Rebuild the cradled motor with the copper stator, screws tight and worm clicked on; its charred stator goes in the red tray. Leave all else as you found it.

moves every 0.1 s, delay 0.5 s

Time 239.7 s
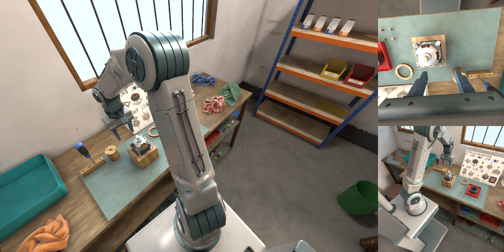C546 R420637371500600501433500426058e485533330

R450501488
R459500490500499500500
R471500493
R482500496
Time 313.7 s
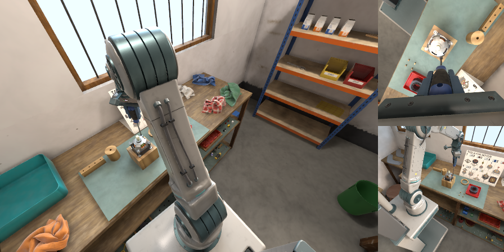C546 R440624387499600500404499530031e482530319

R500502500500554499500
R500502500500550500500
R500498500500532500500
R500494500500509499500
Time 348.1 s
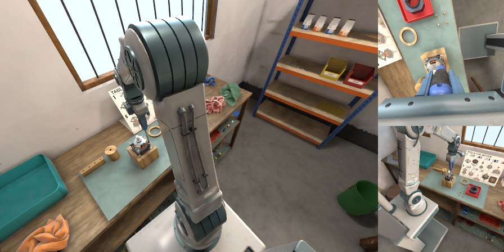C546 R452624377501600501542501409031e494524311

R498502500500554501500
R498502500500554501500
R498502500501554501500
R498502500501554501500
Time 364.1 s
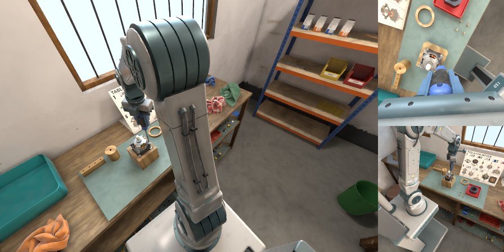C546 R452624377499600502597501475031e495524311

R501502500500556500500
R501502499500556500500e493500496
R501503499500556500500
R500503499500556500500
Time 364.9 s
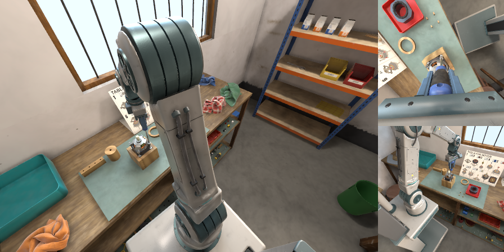C546 R452624376501600502516501401031e492524310

R499503499500556500500
R499503499500556500500
R499503499500556500500
R499503500500556500500
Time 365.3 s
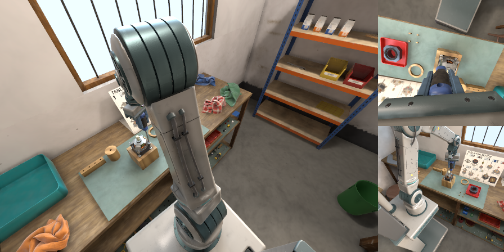C546 R452624376501600501438501421031e491524309

R499503500500557500500
R499503500500557500500
R499503500500557500500
R499503501500557500500
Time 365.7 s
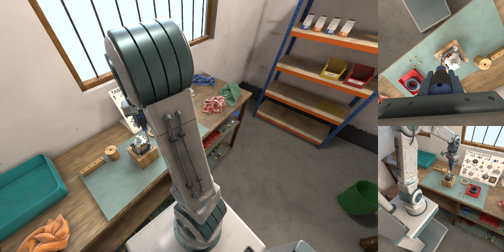C546 R452624375500600500400500492031e489524308

R499504501500557500500
R499504501500558500500
R500504501500554500500
R500504500500535500500
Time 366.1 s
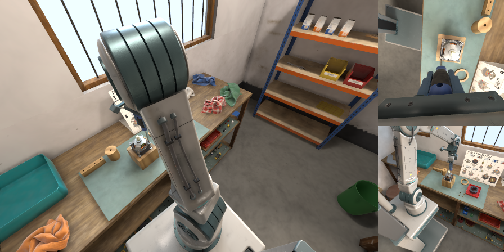C546 R452624375499600500427499568031e487524307

hold
hold
R500504500
hold
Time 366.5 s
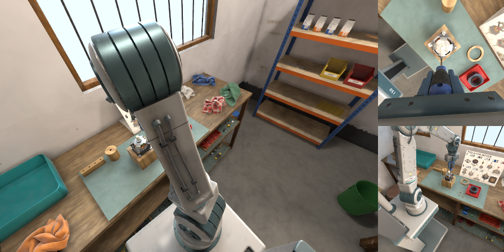C546 R451624376499600501503499600031e485525306

R500504500499501500500
R500503500499499500500
R500502500499495500500
R500499499500490500500
R501491499500482500500
R501483500500473500500
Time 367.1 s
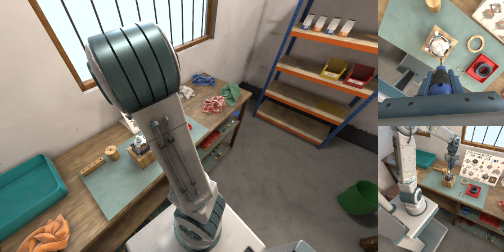C546 R451624376499600501507499600031e485525306

R501479500499461500500
R501479500499452500500
R501480500500448500500
R501480499500446500500
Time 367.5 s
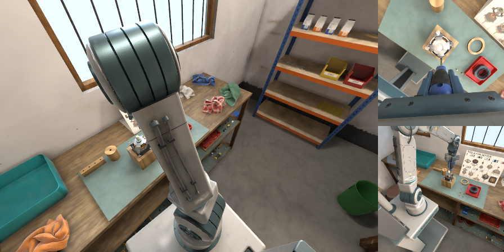C546 R451624376499600500495499600031e487524305

R500480499500446500500
R499482500500446500500
R495486501500446500500
R490491500500447500500
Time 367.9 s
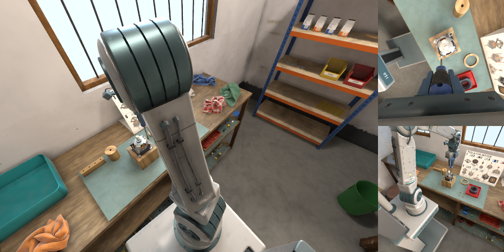C546 R452615376499600499438500579031e491523304

R484496501500447500500
R482499500500446500500
R480500500500446500500
R480500500500446500500
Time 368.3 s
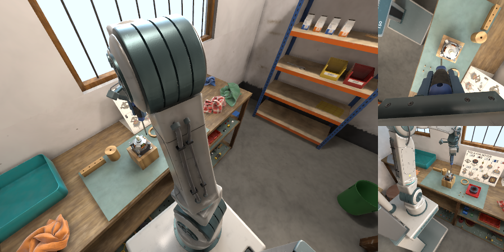C546 R451607375500600500400500509031e494523303

R480499501500446500500e489504505
R480500501500447500500
R479500500500447500500
R480500501500446500500
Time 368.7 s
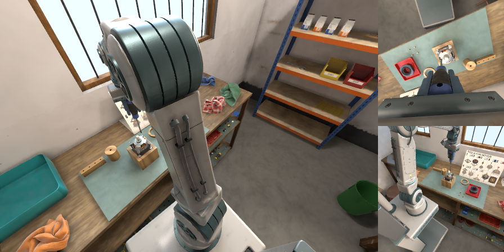C546 R445605375500600500425501434031e491523305

R484504501500446500500
R487507500500447501500
R491512499500447501500
R495516500500446501500
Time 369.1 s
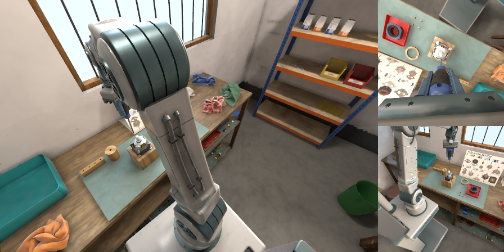C546 R436605376501600501496501400031e487525308

R498518500500446500500
R499519500501447500500
R499519499500449500500
R499518499500452500500
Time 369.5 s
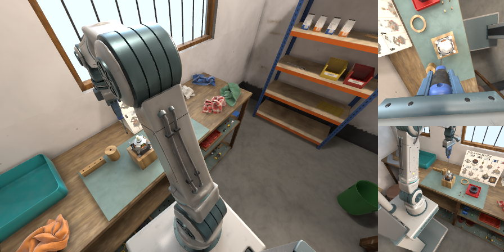C546 R429607376500600502570501428031e485527312

R499513500500464501500
R500507500500478501500
R501503499500489500500
R500501500
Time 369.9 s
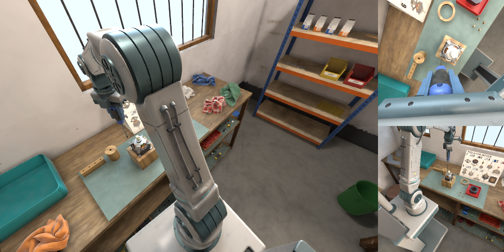C546 R428616376499600502599501510031e485528316

hold
hold
R501502500
R500505500
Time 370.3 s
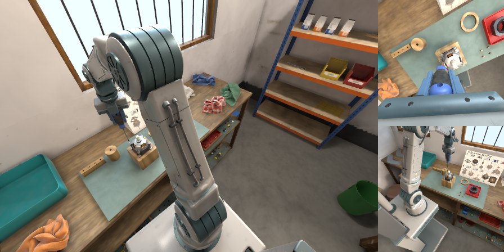C546 R427620376498600502589501546031e485528317

R500507500
R500507500500504500500
R501504500500523500500
R501503500500543500500e492500494
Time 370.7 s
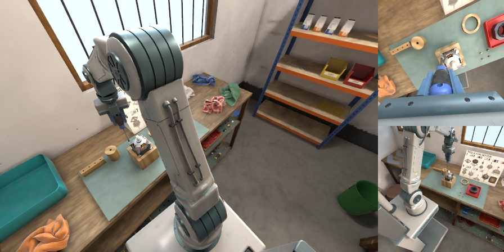C546 R427621376498600502588501547031e485528318

R501503500500553500500
R501503500500555500500
R501503501499556500500
R501503501499556500500
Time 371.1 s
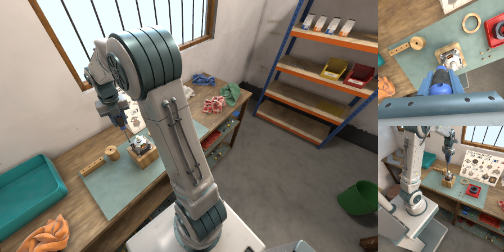C546 R427623376498600502591501541031e484529318

R501503500500556500500
R501502499501552500500
R500502500500532500500
R500502501500512500500
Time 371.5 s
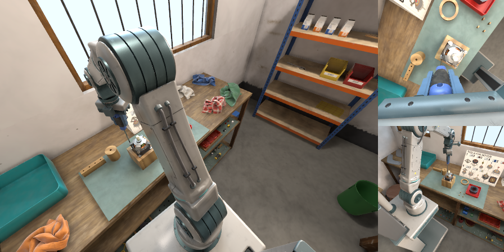C546 R428623376499600502594502465031e481529315

hold
hold
R500502500500521500500
R500502499500543500500
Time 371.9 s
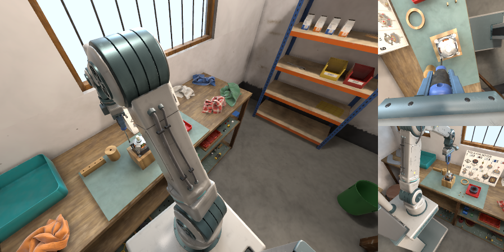C546 R428623376500600502543502410031e479529314

R500502499500551499500
R500502499500551500500
R501502499500552500500
R500502499500552500500e490502492
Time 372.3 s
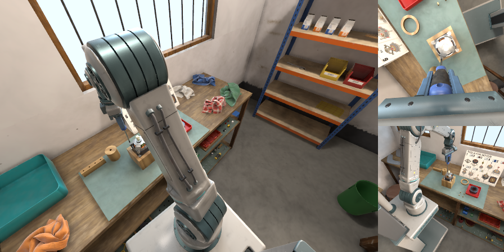C546 R428623376500600501536501407031e479529313

R500502499500552499500
R499502499500551499500
R500502499500551499500
R500502499500552500500
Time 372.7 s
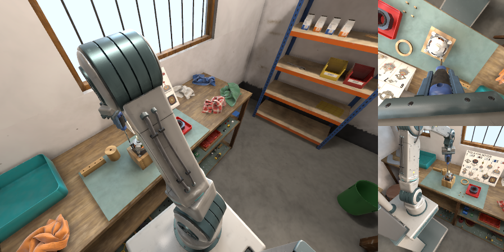C546 R429623375500600501462501407031e477529311

R500502499500552499500
R500502499500552499500
R500502499499552499500
R500502499499552499500
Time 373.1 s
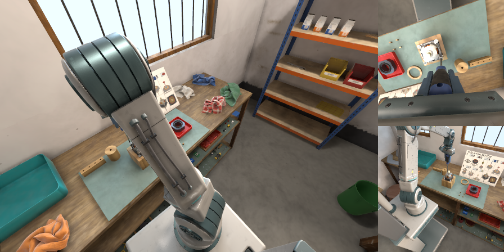C546 R428623375500600500409500460031e473530308

R499502499499552499500
R499502499499551499500
R500502500499551499500e485506491
R500502500499552500500
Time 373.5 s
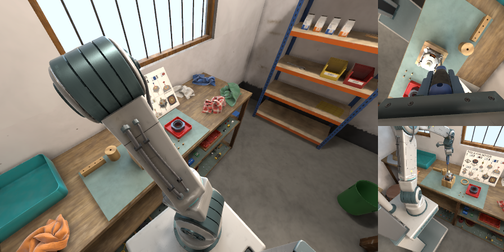C546 R428623375499600500406499535031e470530306

R499502500499552499500
R499501500499548499500
R500498499500530499500
R500494499500508500500
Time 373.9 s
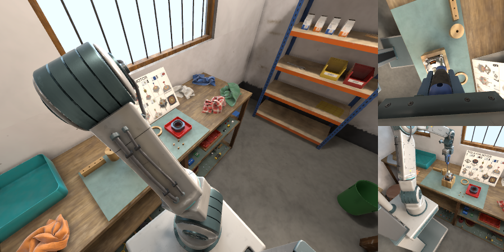C546 R427623375498600500457499590031e466532303

R501494499499480500500
R502497500499458500500
R501500500500449500500
R501499499500448501500
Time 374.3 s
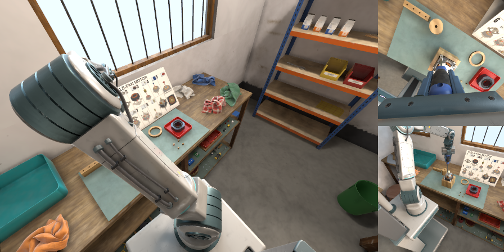C546 R427623375498600500527500596031e461534299

R501499499500447500500
R502500500500447500500
R502500500500447500500
R501499500499448500500e506498505
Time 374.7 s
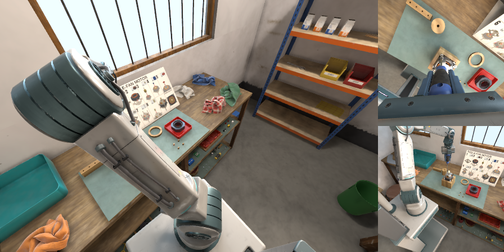C546 R428622375499600500489500599031e465532302

R501499500500448500500
R501500500500447500500
R502500501500447500500
R501500502500447500500
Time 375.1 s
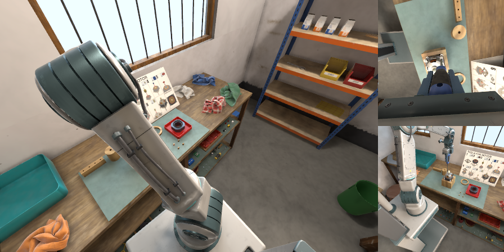C546 R428622375499600499421500561031e471530305

R500500501500447500500
R500500501500447500500
R501499501500447500500
R501499501500447500500
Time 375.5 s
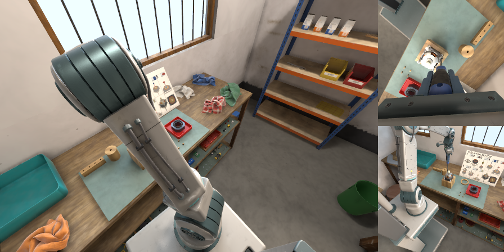C546 R429622375500600500401500487031e474529308

R500500501500448500500
R499500501500448500500
R499499501500447500500e503500503
R499499501500447500500
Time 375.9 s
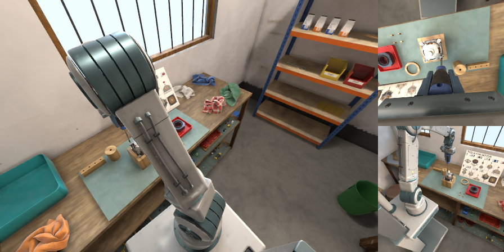C546 R429622375501600501441501419031e477529311

R499500501500447500500
R499500501500447501500
R499500500500447501500
R499500500500451500500
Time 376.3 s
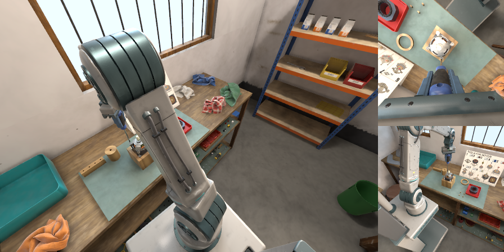C546 R429622376501600501516501401031e479529312

R500504500500470500500
R500507500500489500500
R500505499
hold
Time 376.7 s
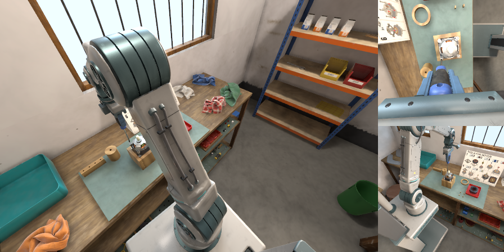C546 R428622376499600502582502443031e482528314

hold
hold
R500502500500523500500
R501502501500545500500
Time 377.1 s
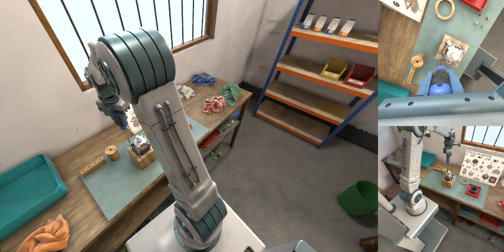C546 R428623376499600502597501477031e482529316

R501502500500553500500
R501502500500554500500
R501502500500554500500e491501493
R501502500500554500500
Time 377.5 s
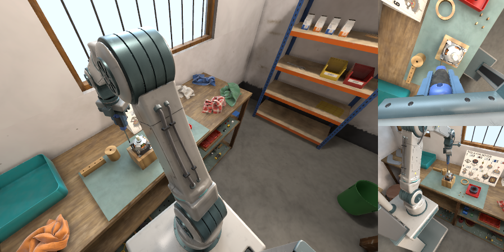C546 R428623376499600502594502465031e482529315

R501502500500554500500
R501502499500555500500
R501502499500555499500
R500502499500554499500
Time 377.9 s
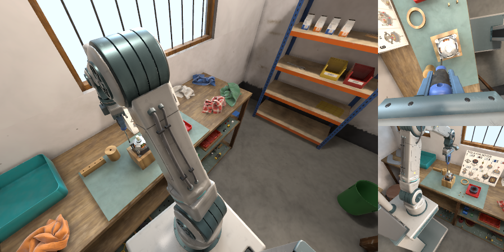C546 R428623376500600501541501409031e479529313

R500502499500554499500
R500502499500554499500
R500502499500554499500
R500502499500554499500e489503492
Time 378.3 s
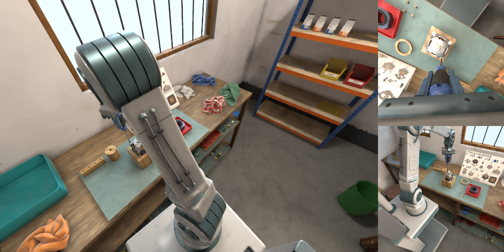C546 R429623376500600500463500407031e476529311

R500502499500555499500
R500502499500555499500
R500502499500554499500
R500502500500554499500
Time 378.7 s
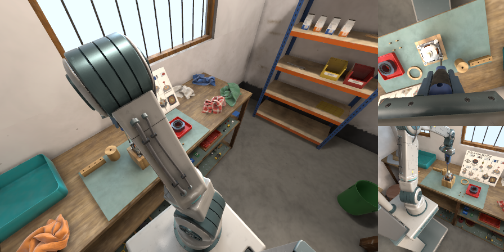C546 R428623375500600500408500462031e473530309

R500502500499554499500
R500502500499554499500
R500502500500554499500e484506490
R499502500500555499500
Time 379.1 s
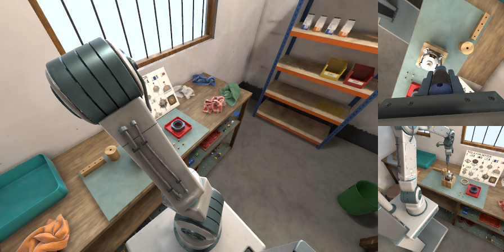C546 R428623375499600499408499540031e470531306

R499502500499555499500
R499501500499550499500
R500498500499532499500
R500494499500509500500
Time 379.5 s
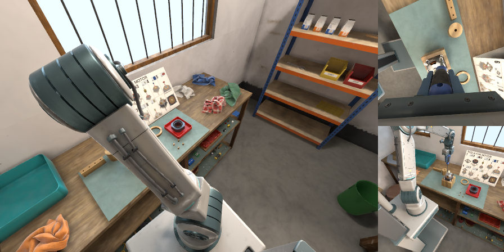C546 R427624375498600500465500594031e465532302

R501494499499480500500
R502497499500458500500
R502500500500449500500
R501500499500448500500
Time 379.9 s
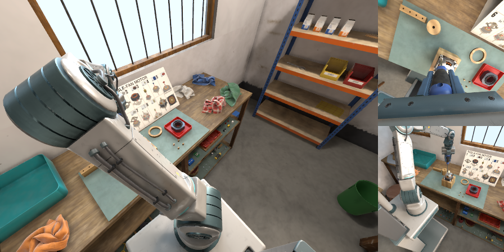C546 R427623375498600500531500595031e460535299

R501499500500448500500
R502499500500447500500
R502499500499447500500
R501500500499447500500e507498505
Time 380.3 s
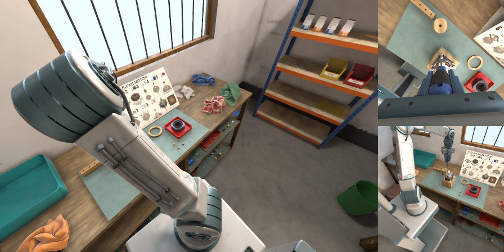C546 R428622375499600499471500596031e465532301

R501500500500448500500
R501500500500448500500
R502499501500447500500
R501499502500447500500
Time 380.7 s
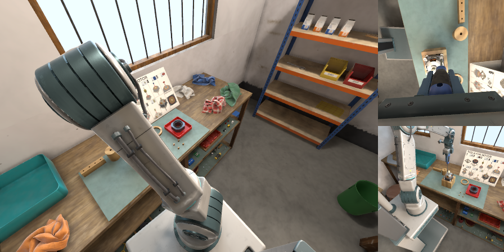C546 R428622375500600499411500546031e469531305

R501500501500447500500
R500500501500447500500
R500500501500447500500
R500500502500447500500
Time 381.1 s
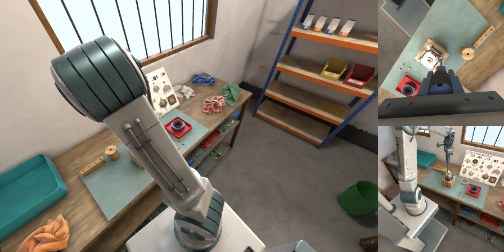C546 R429622375501600500402501478031e473530308

R500500501500447500500e504499503
R500499501500447500500
R499499501500448500500
R499499501500448500500
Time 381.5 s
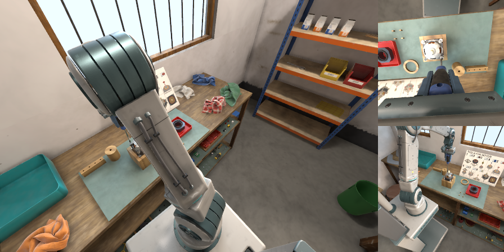C546 R429622376501600501448501415031e476529310

R499500501500447500500
R499500500500447500500
R499500500500447500500
R499500500499451500500
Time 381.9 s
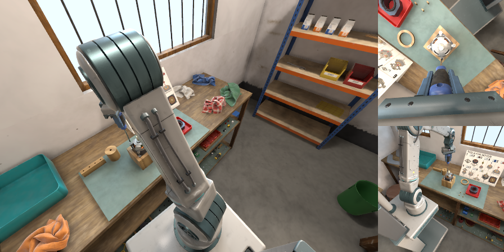C546 R429622376501600502524502403031e478529312

R499504500500469500500
R500507500500489501500
R500505499
hold
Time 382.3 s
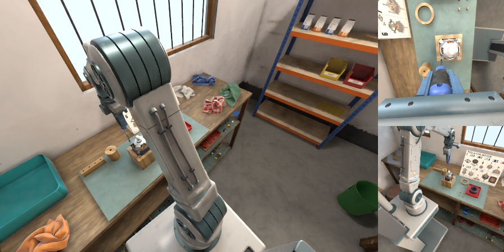C546 R428622376500600503587502450031e481528314

hold
R500502500500522500500
R500502500500545500500
R500502500500553500500e490501493
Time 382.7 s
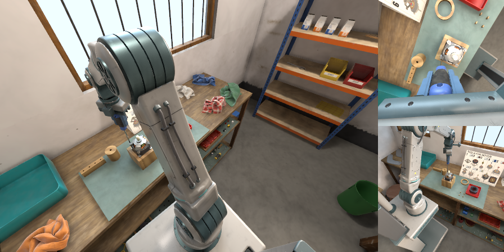C546 R428623376499600502597502476031e482529316

R501502500500554500500
R501502500500554500500
R501502500500554500500
R501502500500554499500
